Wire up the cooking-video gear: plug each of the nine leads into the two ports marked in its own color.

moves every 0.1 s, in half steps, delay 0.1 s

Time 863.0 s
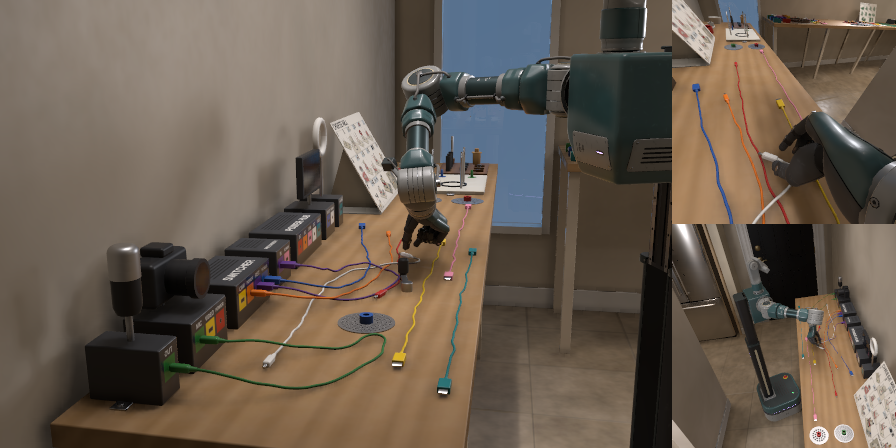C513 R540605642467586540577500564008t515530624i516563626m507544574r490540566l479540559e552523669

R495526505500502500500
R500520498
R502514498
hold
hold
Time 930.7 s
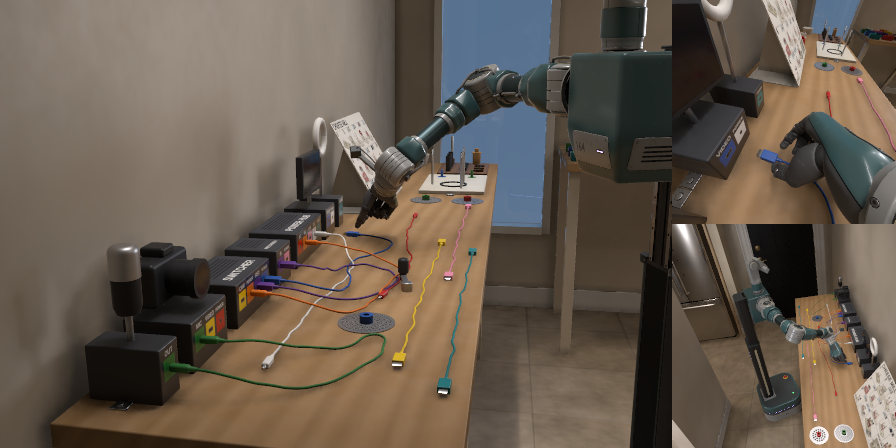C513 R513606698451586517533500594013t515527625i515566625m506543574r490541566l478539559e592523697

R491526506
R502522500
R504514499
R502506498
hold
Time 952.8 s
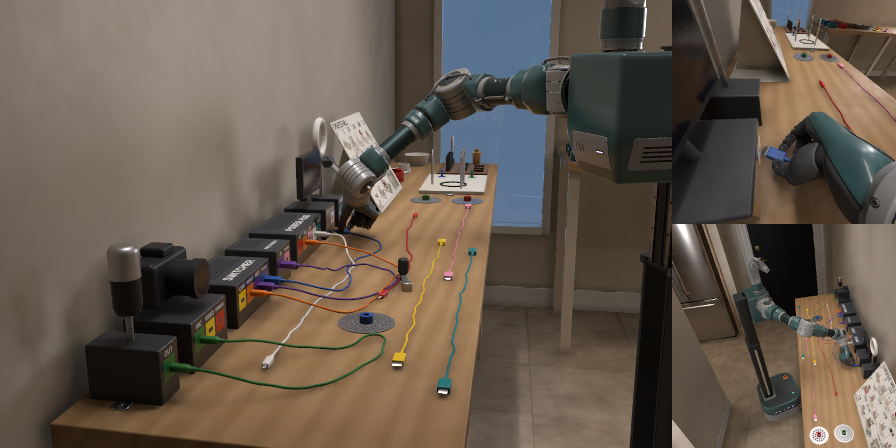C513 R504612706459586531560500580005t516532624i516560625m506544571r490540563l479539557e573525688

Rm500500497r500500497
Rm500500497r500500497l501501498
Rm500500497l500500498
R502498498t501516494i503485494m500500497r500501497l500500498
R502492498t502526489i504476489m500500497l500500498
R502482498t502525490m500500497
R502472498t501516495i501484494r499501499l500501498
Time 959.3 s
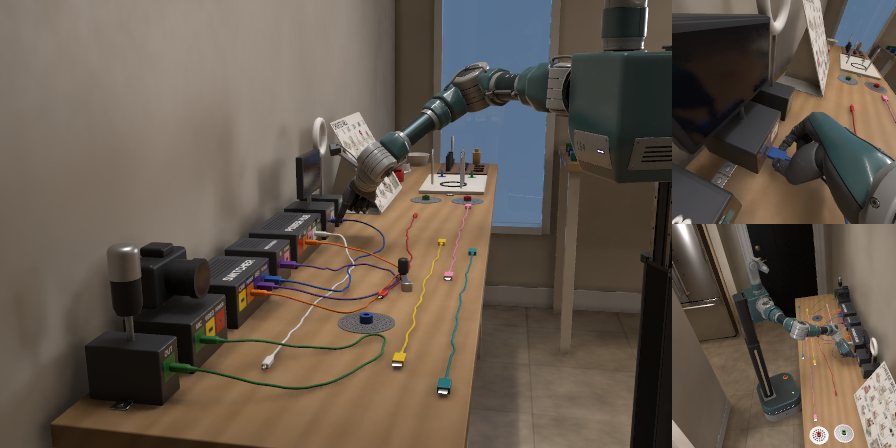C513 R500602696454588513518496598004t517534624i516560625m507545562r490543556l478541551e583522694

R488498502
R489498498500500500500
hold
hold
R491500496
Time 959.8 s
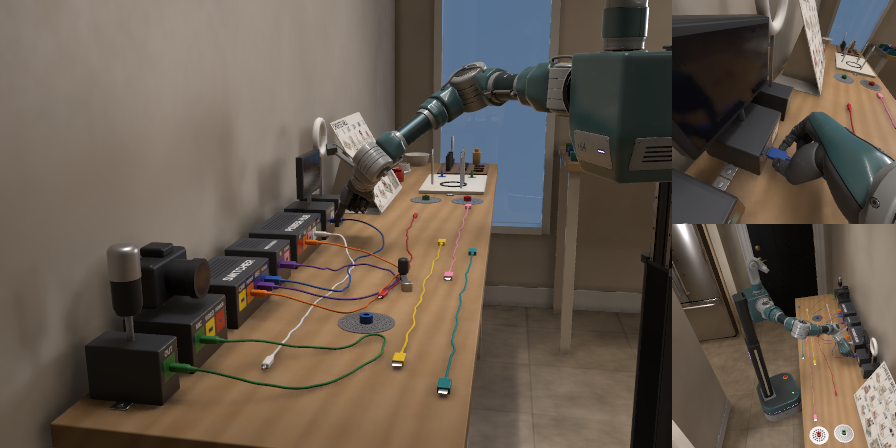C513 R500601696454588514521496598004t516534624i516560625m507545562r490543556l478541551e582522693

hold
hold
R487500496500504502500t505535482i508464480
R485502495500508502500i508464479
R483502495500508502500
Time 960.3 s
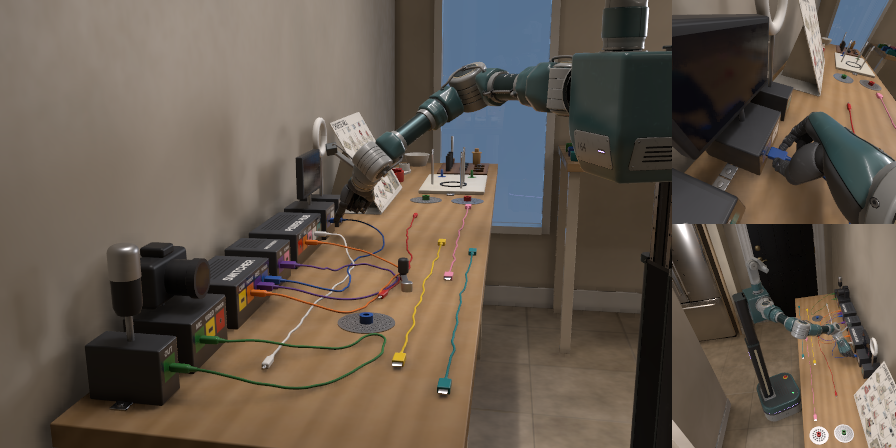C513 R500602696454588514522496597004t516534624i516560625m507545562r490543556l478541551e581522693

R481502496500506502500
R481500498498504502500
Rt506535482i508463480
hold
hold
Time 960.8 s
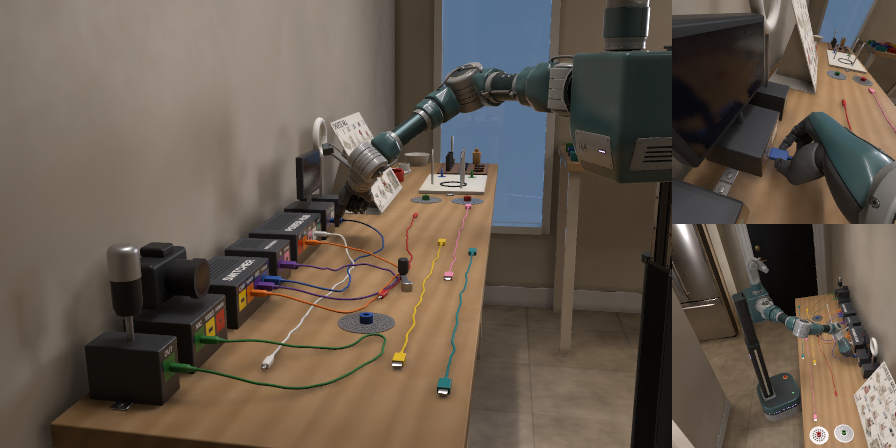C513 R499602696455588517528496596003t513535623i515561625m507545562r490543556l478541551e579522692

hold
hold
Ri508462479m499498505
Rm499500508
Rt510533483m499500508
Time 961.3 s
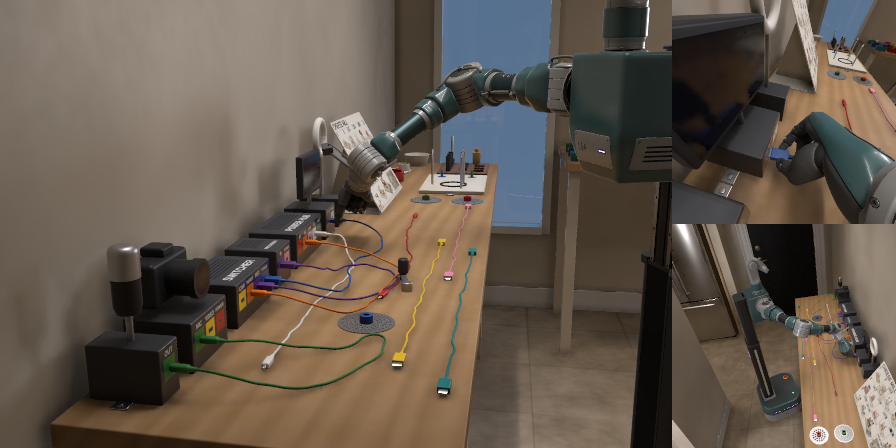C513 R499602696455588517528496596002t511537623i515562625m507545563r490543556l478541551e579522692

Ri508461478m499501509
Rm499502509
Rm500502509
Rm500503509
Rm500504509
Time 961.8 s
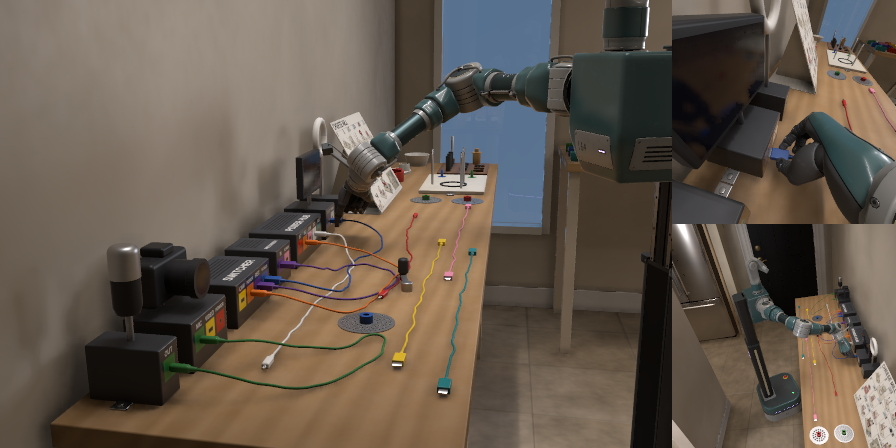C513 R499602696455588517528496596002t511537623i515562625m505545577r490543556l478541551e579522692

Rm500505509
Rm500506509
hold
hold
Rm501492500
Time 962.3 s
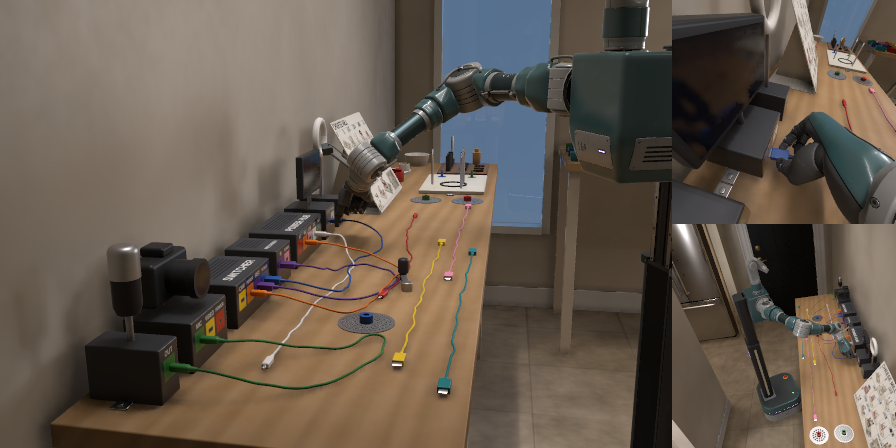C513 R499602696455588517528496596006t511537623i515562625m505552591r490543556l478541551e579522692

Rm499501505
Rm499508508
Rm499508509
Rm499509508
Rm500508507
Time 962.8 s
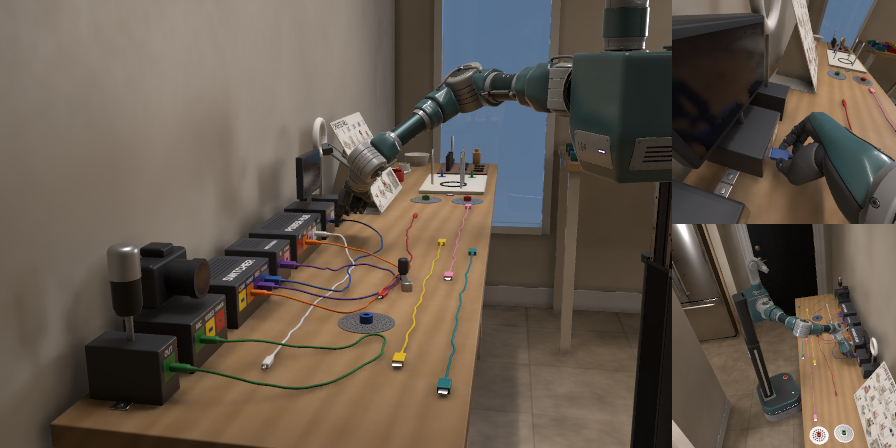C513 R499602696455588517528496596008t511537623i515562625m504557599r490543556l478541551e579522692

Rm500508507
Rm500505506
hold
hold
Rm500493502
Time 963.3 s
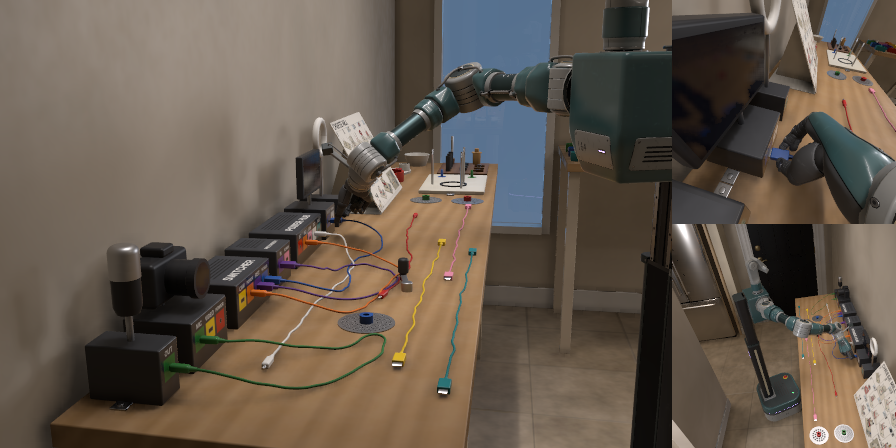C513 R499602696455588517528496596012t511537623i515562625m504565609r490543556l478541551e579522692

Rm500503505
Rm500505505
Rm501511506
Rm502514505
R486500493m502514505
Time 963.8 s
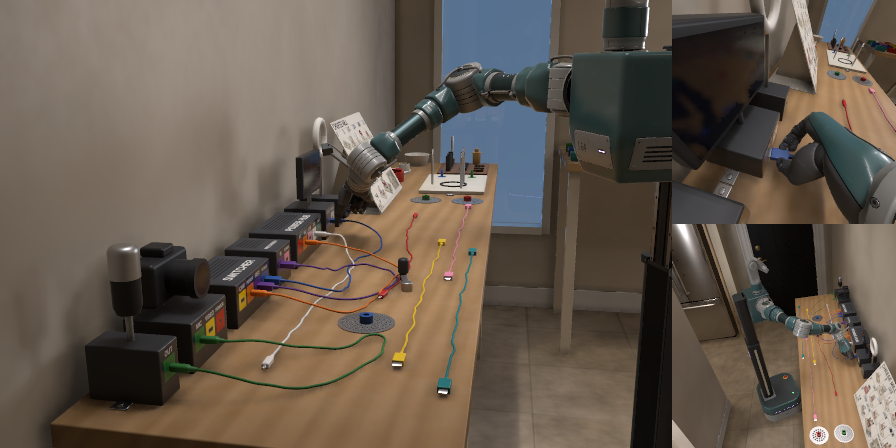C513 R499602696455588517529496596012t511537622i515563626m504566613r490543556l478541551e579522692

Rm502514505
hold
hold
Rm497493503
hold
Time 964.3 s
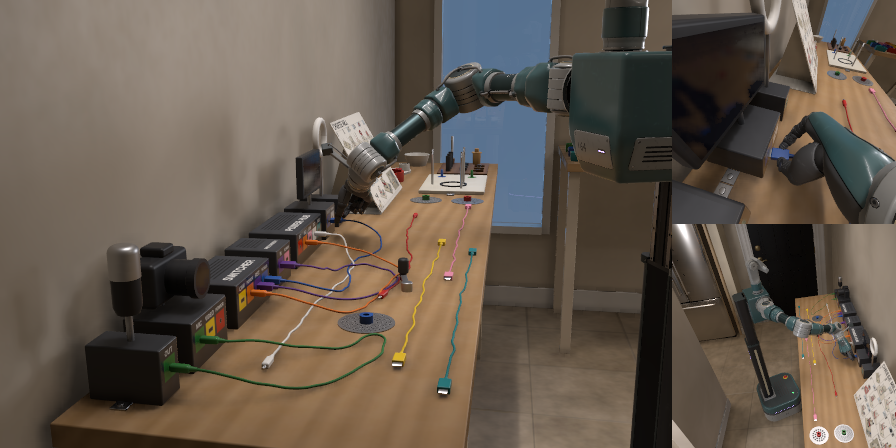C513 R499602696455588517528496596019t510538622i515563626m507581618r490543556l478541551e579522692

Rm497492503
Rm499492502
Rm500492502
Rm501492502
Rm501492502
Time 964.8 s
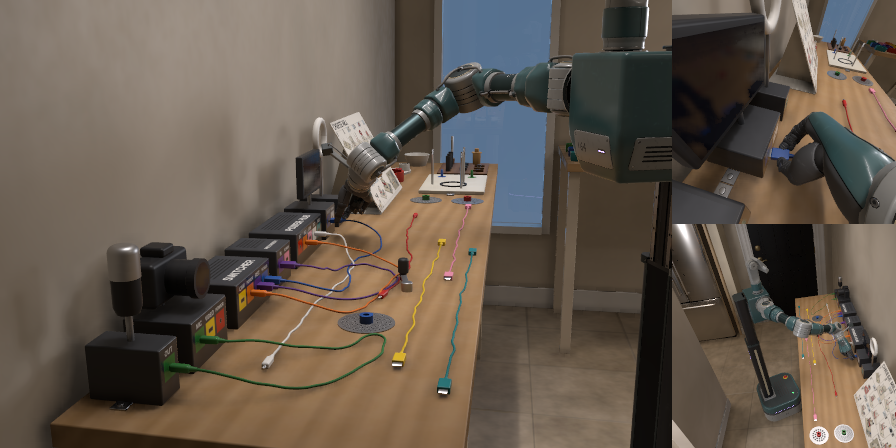C513 R499602696455588517528496596013t510538622i515563626m503568623r490543556l478541551e579522692

Rm501492501
Ri504474489m500492501
Rm500492501
R486500493m500492501
Rt511528485i495478490m500491500
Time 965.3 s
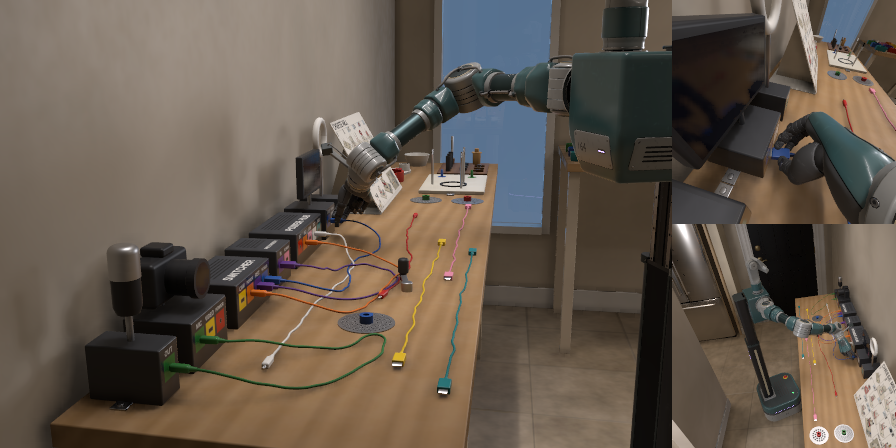C513 R498602696455588517528496596008t510541621i526558625m503569629r490543556l478541551e579522692

Rt512527486m500488498
Rt513527486m501486495
Rt515526486i495481491m501485495
Ri495481492
Rt516526486i495482492
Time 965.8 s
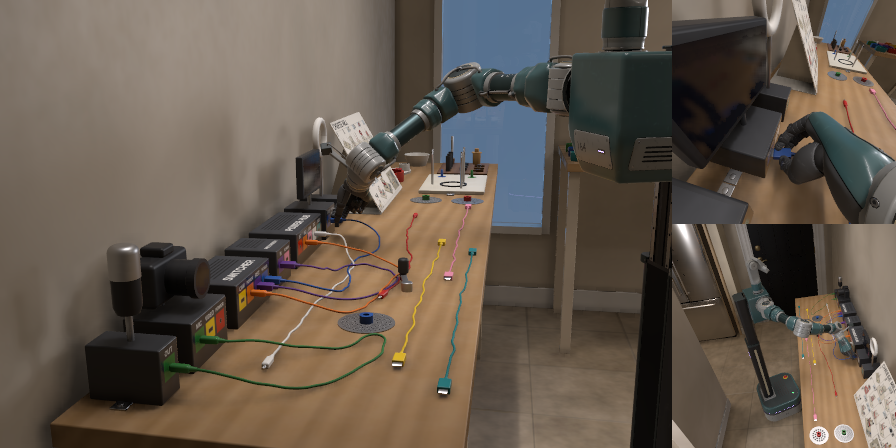C513 R498601696454587517528496596008t508541621i522559625m503569630r490543556l478541551e578522691

Ri497484494
Rt509524487i500494498
Rm501489496
hold
hold
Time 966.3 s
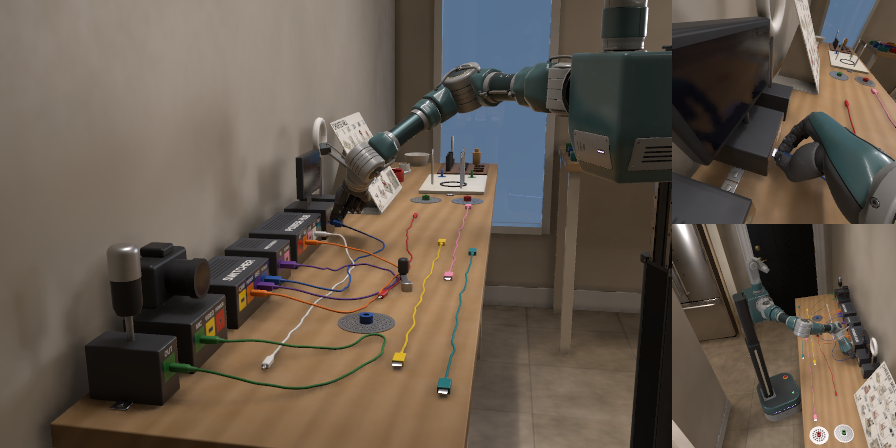C513 R497601695454587517527496596005t518543621i516560625m503565629r490543556l478541551e578522691

hold
hold
R500498502t499498501i500497499m501488486r500499502l501499502
R502490502t495481507i499501500m502485473r500500504l500499503
Rt495475508i499506500m502488466r500498504l501498506
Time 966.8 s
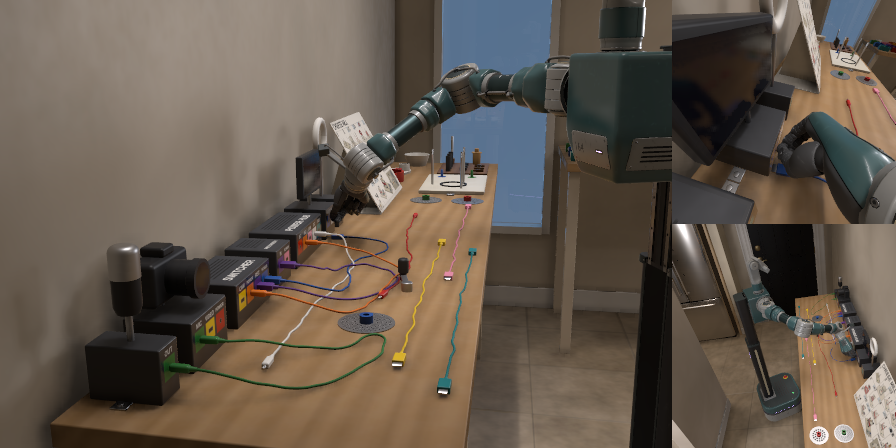C513 R496602696455588516527496596000t521553617i516561625m504549619r490543557l479541552e578522691

R504496499t495477506m501496468r500498506l500499505
Ri499504500m501501477r500498505
Rm500501489r500501503l500500503
R504498497m500502493r500500502
Rm500501496r500500502
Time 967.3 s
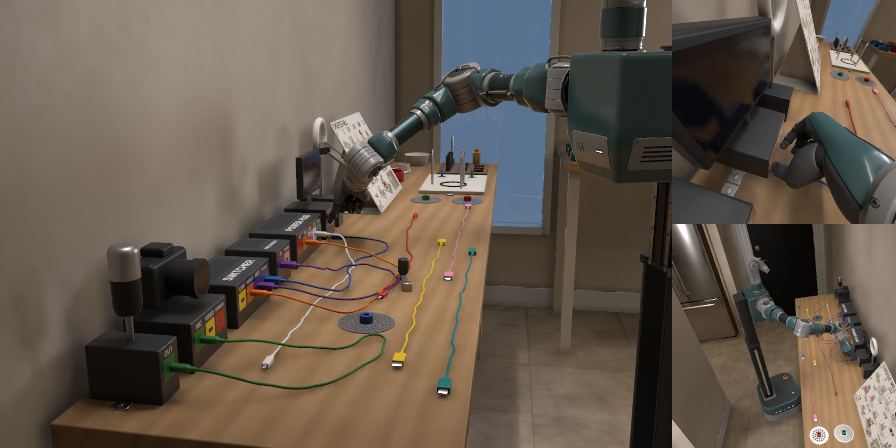C513 R497601696454588516527497596011t515528624i515566625m506542579r490541564l478539558e579522692

R504492497m500501496l500500501
R502488500t500499500
R502482500
R506480499
R517486495501504506500l501500500
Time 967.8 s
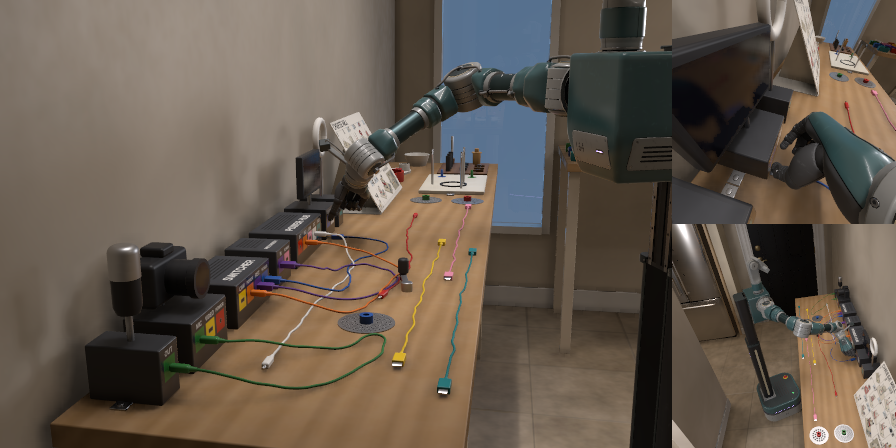C513 R497599696454588516527497596013t515527624i515566625m506544575r490541565l478539559e579521692

R531496492500508510500
R540504488499510515500
R538506488499508515500
R527516493500506508500
R511522496
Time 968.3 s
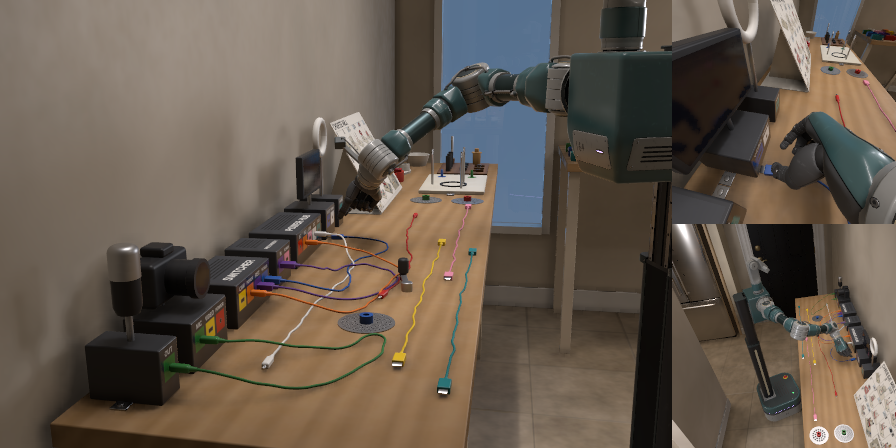C513 R504599694447583519533500594013t515527624i515566625m506544575r490541566l479539559e584522695

R502518498500500500500
hold
hold
hold
hold
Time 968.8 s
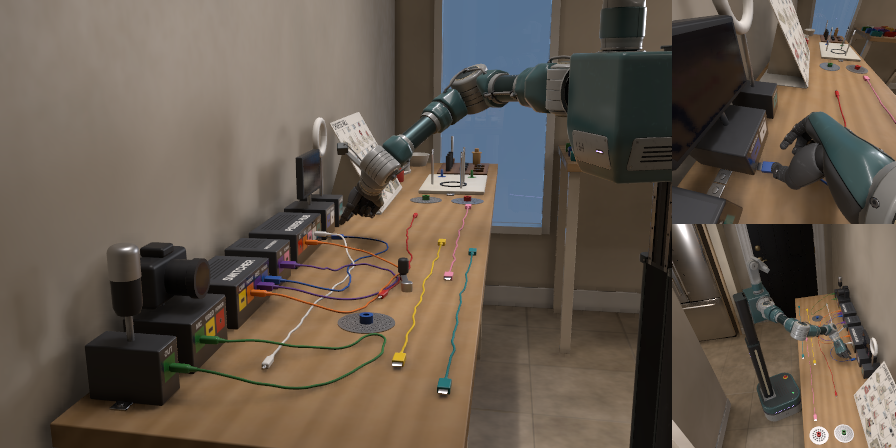C513 R504602694447583519534500594013t515527624i515566625m506544575r490541566l479539559e584523694

R500502498500494500500t500501500i500499500
R497506496500488498500t500507499i501493499m500500498r500500499l500500499
R495512497499480496500t500501500i500499500m500500499r500499500l500499500
R491518496499472494500t500508498i501493498m500500498r500500499l500500499e507494505
R491522496499472494500t500497501i500504501m500500501r500500501l500500501e507496503
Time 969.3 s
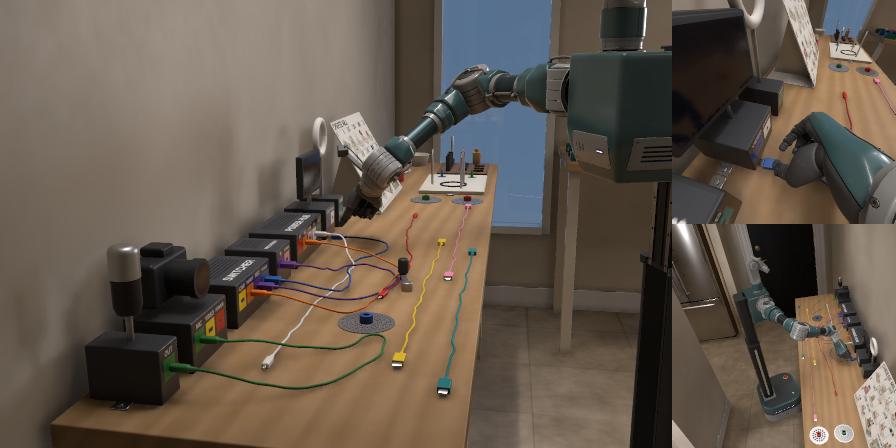C513 R503604694447584513524500597008t515530624i516562625m506544573r490540565l479539559e585523695

R493522495499476494500r500500501
R497524496499486496500i499505501
R500524498
R502518498
R502512498
